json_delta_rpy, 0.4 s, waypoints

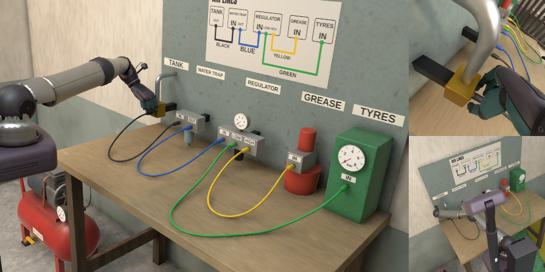R 711 279 116, 23 5 -97, 21 -98 0, 16, tips 15 25 125, 15 69 126, 6 43 74, -10 40 66, -22 39 60. Base. Camera -236 -1184 684, 61 70 -36, 77 -64 6

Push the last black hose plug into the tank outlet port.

{"arm": {"position": {"x": -7.0, "y": -0.6, "z": 20.0}, "rotation": {"roll": -0.1, "pitch": 0.0, "yaw": 0.0}, "grip": 0.38, "thumb": {"thumb_x": 0.0, "thumb_y": -16.0, "thumb_z": 0.0}, "index": {"index_x": 0.0, "index_y": 15.0, "index_z": 0.0}, "middle": {"middle_x": -0.4, "middle_y": 0.3, "middle_z": -0.6}, "ring": {"ring_x": 0.0, "ring_y": 0.0, "ring_z": -0.4}, "little": {"little_x": 0.2, "little_y": 0.0, "little_z": 0.0}}, "base": {"forward": 0.2, "left": -0.3, "turn_left": 0.0}}
